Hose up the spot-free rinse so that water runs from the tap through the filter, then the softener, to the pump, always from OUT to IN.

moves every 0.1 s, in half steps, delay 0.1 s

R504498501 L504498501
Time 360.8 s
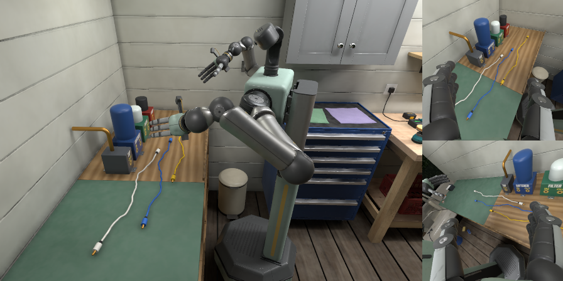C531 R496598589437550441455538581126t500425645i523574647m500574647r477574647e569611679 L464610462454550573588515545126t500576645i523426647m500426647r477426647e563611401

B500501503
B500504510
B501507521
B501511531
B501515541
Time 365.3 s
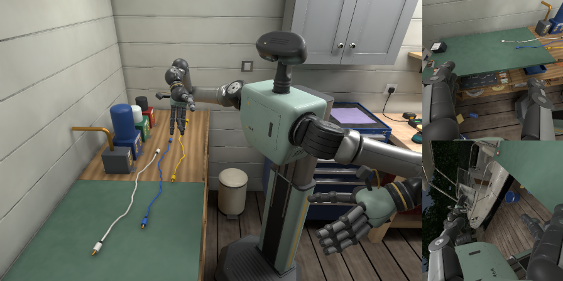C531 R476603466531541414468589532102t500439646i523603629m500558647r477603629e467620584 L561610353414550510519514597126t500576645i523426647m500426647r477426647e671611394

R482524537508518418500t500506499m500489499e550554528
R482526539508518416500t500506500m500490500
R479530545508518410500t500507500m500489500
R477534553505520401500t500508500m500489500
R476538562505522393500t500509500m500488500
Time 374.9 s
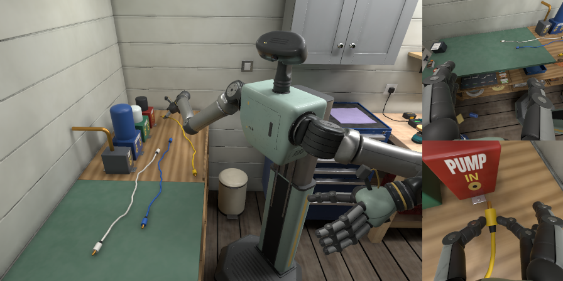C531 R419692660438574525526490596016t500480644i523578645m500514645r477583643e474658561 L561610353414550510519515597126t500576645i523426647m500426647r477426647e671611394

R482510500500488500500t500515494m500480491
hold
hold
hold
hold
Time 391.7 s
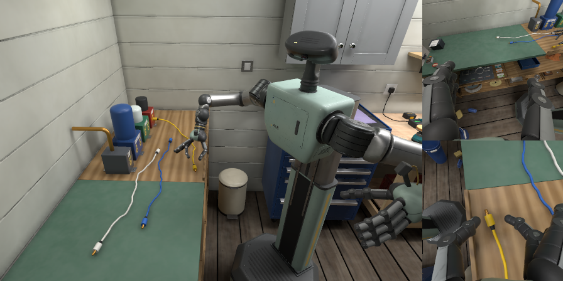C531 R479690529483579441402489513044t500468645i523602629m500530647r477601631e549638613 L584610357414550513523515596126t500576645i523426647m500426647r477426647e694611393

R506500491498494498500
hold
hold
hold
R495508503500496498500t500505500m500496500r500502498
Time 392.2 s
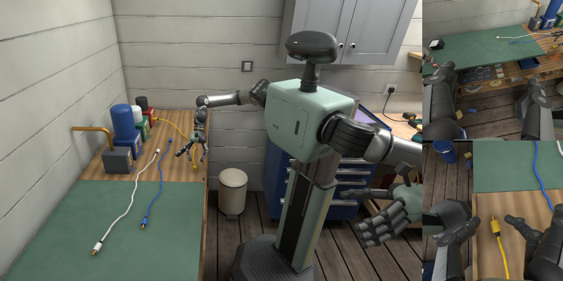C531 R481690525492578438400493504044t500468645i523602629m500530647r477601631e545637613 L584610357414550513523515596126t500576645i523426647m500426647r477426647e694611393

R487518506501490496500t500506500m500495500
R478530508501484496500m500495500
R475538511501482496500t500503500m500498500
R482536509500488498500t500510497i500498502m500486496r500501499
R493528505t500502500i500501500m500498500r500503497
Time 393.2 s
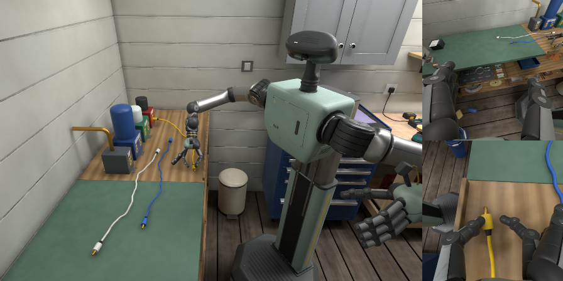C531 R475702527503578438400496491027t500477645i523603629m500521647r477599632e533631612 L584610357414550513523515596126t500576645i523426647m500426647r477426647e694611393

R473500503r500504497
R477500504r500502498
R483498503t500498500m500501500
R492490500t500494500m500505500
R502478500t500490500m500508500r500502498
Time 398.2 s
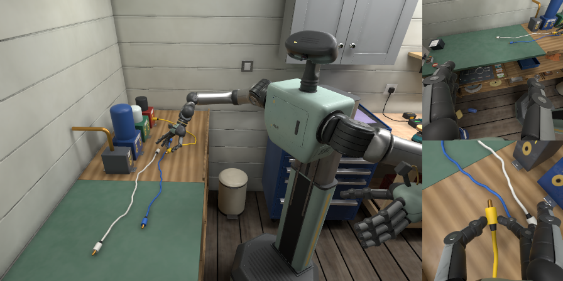C531 R443692553459579454419492558015t500482644i523583644m500515646r477576646e540636612 L584610357414550513523515596126t500576645i523426647m500426647r477426647e694611393

R457498534502538500500t500531483i500499500m500455468
R457498534502538500500t500526487i500496502m500462476r500498501
R457498532500538502500t500520491i500494503m500469483r500495502
R461500531500538502500t500516493i500495502m500474487r500497501
R464498528502538500500t500515494i500498501m500476488r500499500
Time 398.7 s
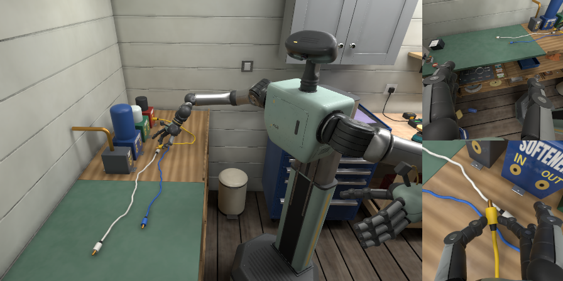C531 R430692562445578472445491583015t500483644i523578645m500515646r477574646e538637611 L584610357414550513523515596126t500576645i523426647m500426647r477426647e694611393

R469498524502538500500r500502499e480510490
R471498523500538502500t500517493m500473487r500503499e482532478
R473500523500538500500t500516494m500476489r500503499e480552466
R471500521502538500500i500500499e476556457
R471502521502538500500m500476488e473552452
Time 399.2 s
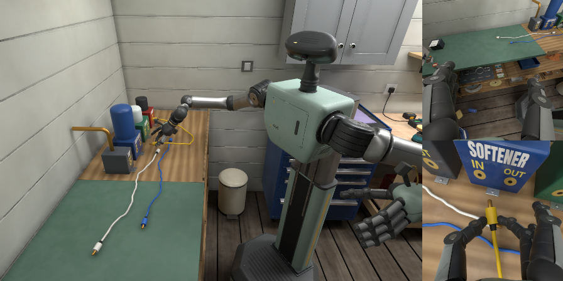C531 R421692569438579494479491597015t500482644i523577646m500515646r477576645e533643606 L584610357414550513523515596126t500576645i523426647m500426647r477426647e694611393

R469504521500538500500t500518492m500473486e470552447
R468506520500538500500t500516493m500476488e467552440
R464512515502530500500t500519492m500471485r500501500e470542445
R468516508502520500500t500518493m500473487e477528459
R483510505t500521490m500468482e488516477
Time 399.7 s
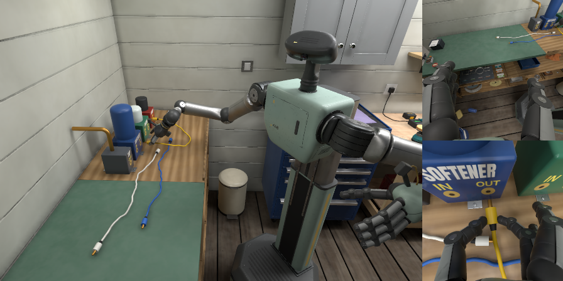C531 R411695574440579514510490599015t500482644i523577645m500515646r477578645e524657592 L583610357414550513523515596126t500576645i523426647m500426647r477426647e694611393

Rt500520491i500499501m500469483r500499500e497506493
R502498500500502502500t500516493m500476488
R502498500
Ri500501500
Ri500501500
R496498499501498496500
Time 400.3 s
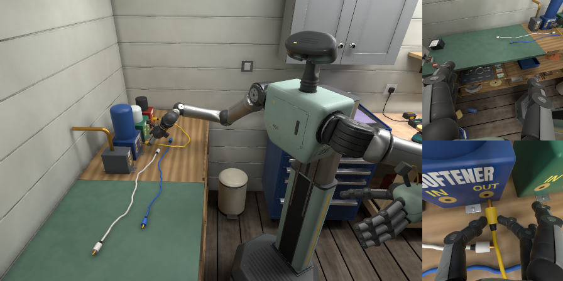C531 R409696574440578516513490599015t500482644i523577646m500515646r477577645e523659589 L584610357414550513523515596126t500576645i523426647m500426647r477426647e694611393

R491496496500496492500e472504474
R491496496499498494500e477508471
R492498498e488508479
R491498502e493506484
R487498504e491504486
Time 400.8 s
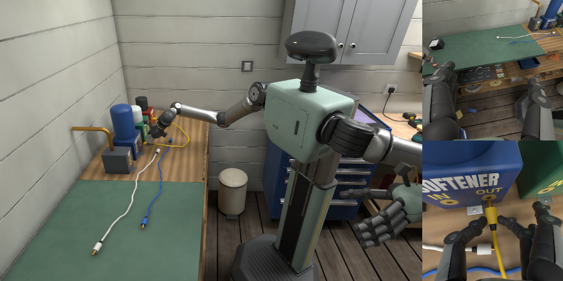C531 R407696573443581515511489599015t500482644i523578645m500515646r477577645e519660584 L583610357414550513523514596126t500576645i523426647m500426647r477426647e694611393

R481498502e486500487
R479498502e484498487
R475496503t500519492m500471485r500501500e482498486
R473500503t500522489m500466480e482496486
R471498504t500525487m500462476e484496489
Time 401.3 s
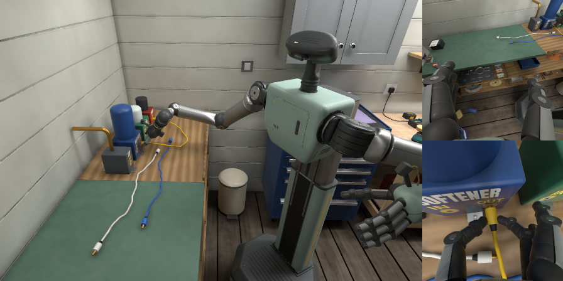C531 R403696573443581515510489599015t500482644i523578646m500515646r477577645e516661580 L584610356414550513523515596126t500576645i523426647m500426647r477426647e694611393

R468496506t500528485m500458472e483494491
R470498506t500531483m500454468
Rt500532481m500453465
hold
hold
R491498502500500502500t500517493m500473487e500506490
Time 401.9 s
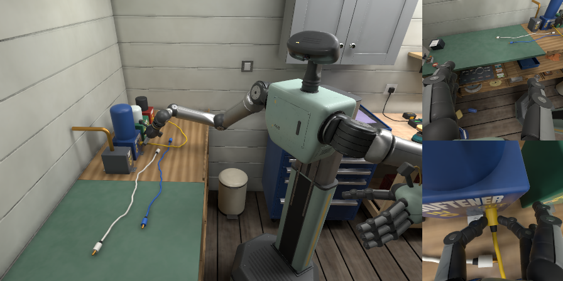C531 R401696573444581515510488599014t500483643i523578646m500515645r477578645e514661578 L585610356414550513523514596126t500576645i523426647m500426647r477426647e694611393

R502498500500500500500t500499500m500499500e508518481
R502498500m500499500e505512487
Rt500499500m500499500
Rm500499500
Rt500499500m500500499
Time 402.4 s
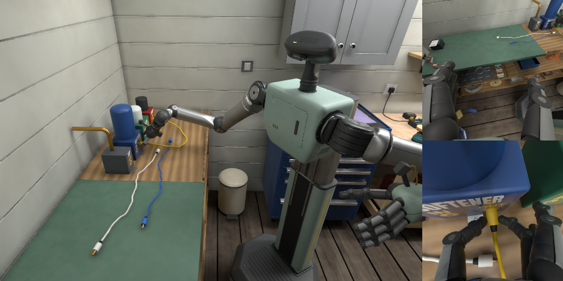C531 R401696573444581515510488599018t500481643i523578646m500517646r477578645e515664575 L583610357414550513523515596126t500576645i523426647m500426647r477426647e694611393

R504496499500498500500t500499500m500500499
R518478491500492500500t500494500i500503499m500504499r500503499
R530460481498484502500t500490501i500514492m500510500r500513493e501528453
R533460466498476502500t500488501i500517489m500513500r500516491e495528444
R530470449498466502500t500492501i500517489m500509501r500515491e486512457
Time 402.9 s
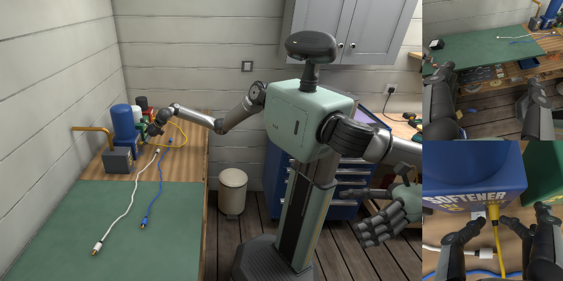C531 R404691571442581511504489599027t500477644i523581644m500521646r477581644e515667571 L583610357414550513523515596126t500576645i523426647m500426647r477426647e694611393

R521480443500464502500i500513491r500513491
R513484443500464502500i500509493r500509493e492482521
R511488443498464502500e497464565
R515488442496462499500t500499500i500502498r500504497e501462567
R518490438496460499500i500503497e499468549
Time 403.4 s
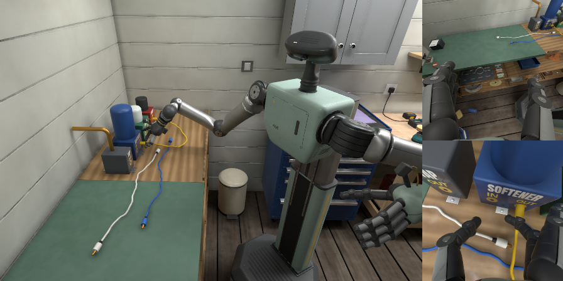C531 R409685555440580491472490595043t500470645i523600631m500530647r477600631e514665571 L583610356414550513523514596126t500576645i523426647m500426647r477426647e694611393

R514488438496462501500e497470538
R514488429498462502500r500502498e495468538
R517488422497462504500e492462539
R520492410495462503500i500503497e489460535
R522496400496464501500e481458525
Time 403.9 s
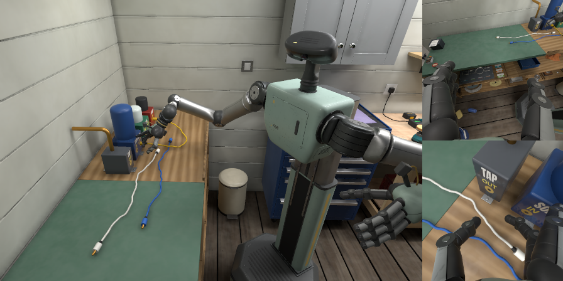C531 R414683536447579469440491580044t500469645i523600632m500530647r477601631e513656583 L583610356414550513523514596126t500576645i523426647m500426647r477426647e694611393

R522498396498466502500e475460513
R523500394498468502500i500503498e472470499
R523500394496468501500e470492476
R523498394496468501500i500504496e468500463
R523498394498468502500i500502498e465496461
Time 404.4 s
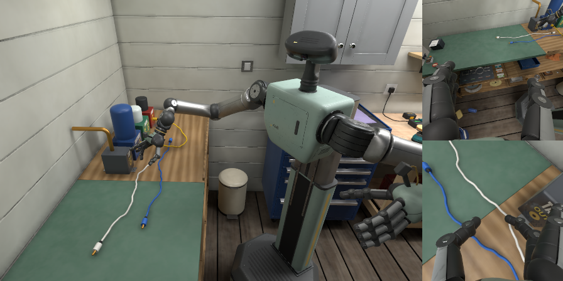C531 R420683507459577452418492557044t500469645i523601631m500530647r477601631e506648583 L583610357414550513523515596126t500576645i523426647m500426647r477426647e694611393

R522498398498468502500e465498452
R523500394496468501500e464500446
R523498394498470502500e463492448
R522502396498472502500e465496440
R523504394498478502500
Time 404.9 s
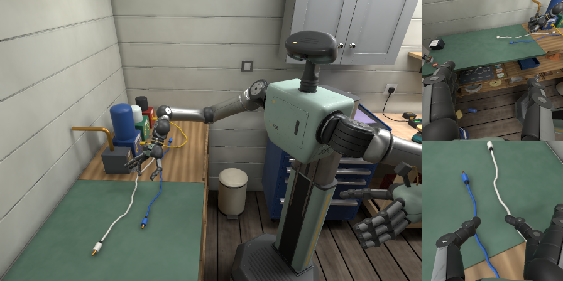C531 R426683480473576441406492533044t500469645i523603629m500530647r477601631e496647570 L584610357414550513523515596126t500576645i523426647m500426647r477426647e694611393

R523510394498484502500
R522510396498488502500
R522514398500490500500
R522516400500490500500
R518520420498492502500
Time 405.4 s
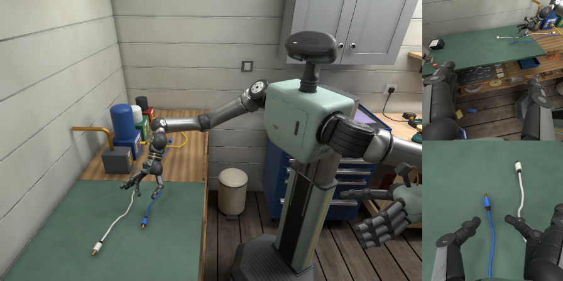C531 R433686448484575436401491514044t500469645i523603629m500530647r477601631e490649549 L584610356414550513523514596126t500576645i523426647m500426647r477426647e694611393

R512522449498494502500
R506516479
hold
R501500504
hold
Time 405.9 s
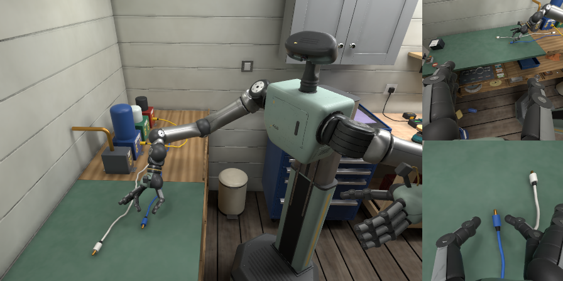C531 R436690434487574434401491509044t500469645i523603629m500530647r477601631e490651540 L584610356414550513523514596126t500576645i523426647m500426647r477426647e694611394

hold
hold
hold
R501498504
hold
hold
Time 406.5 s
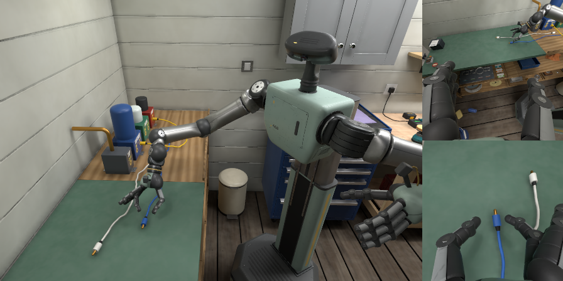C531 R436690434487574434401491510044t500469645i523603629m500530647r477601631e490651540 L584610356414550513523514596126t500576645i523426647m500426647r477426647e694611394

hold
R495512505
R489528506500502500500t500501500m500498500r500502498
R485544505502504500500t500502500m500495499
R483554505t500511498i500496504m500483496r500499500
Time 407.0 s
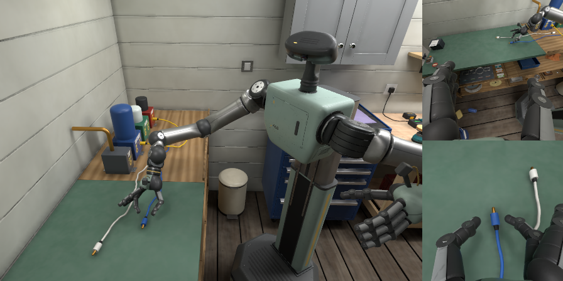C531 R435694435486574434401491510043t500469645i523603629m500530647r477601631e490652540 L584610356414550513523514596126t500576645i523426647m500426647r477426647e694611394

R489548504500502500500t500502500i500500501m500498500r500502498
R497536504t500504501m500498501
R502522502t500502500m500498500
R504514503t500512497i500499501m500482494r500501499
Rt500501500i500501499m500499500r500503497
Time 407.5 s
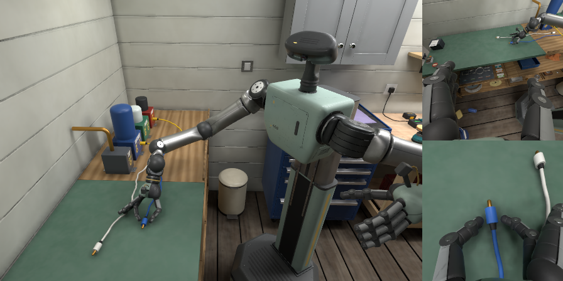C531 R433705435486574435401491512029t500475644i523601630m500521646r477599632e492654538 L584610356414550513523514596126t500576645i523426647m500426647r477426647e694611394

R499506504t500506499i500501499m500494499r500503498
Rt500498502i500502498m500509504
Rt500510497i500500499m500485495
Rt500523490i500498502m500467482r500498502
Rt500534482i500495504m500453466r500494505
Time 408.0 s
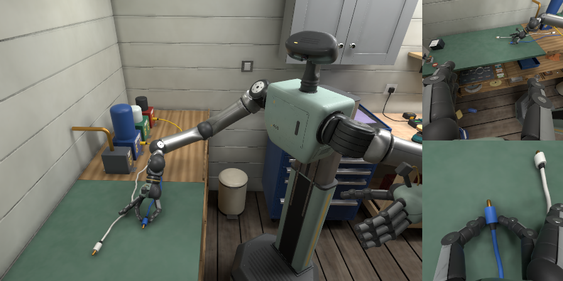C531 R433705435486574435401491512017t500480644i523599632m500514645r477601630e492654538 L584610356414550513523514596126t500576645i523426647m500426647r477426647e694611393

Ri500494505m500457469
Ri500493505r500494505
Ri500494504m500457469r500494505
Ri500495503r500494505
Ri500495503r500492506
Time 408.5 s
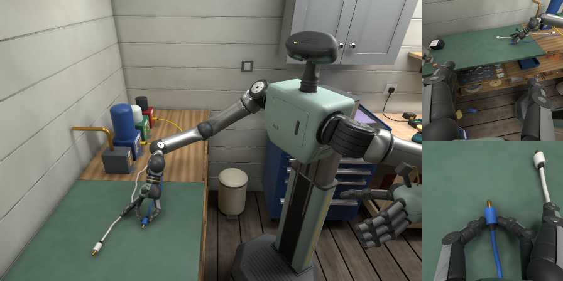C531 R432705435485574435401491512014t500481643i523590639m500513644r477597634e492654538 L584610356414550513523514596126t500576645i523426647m500426647r477426647e694611393

Ri500494504
R502490509
R500466518500504498500
R494448542498510500500
R490446573498514500500t500527486m500462475r500497502
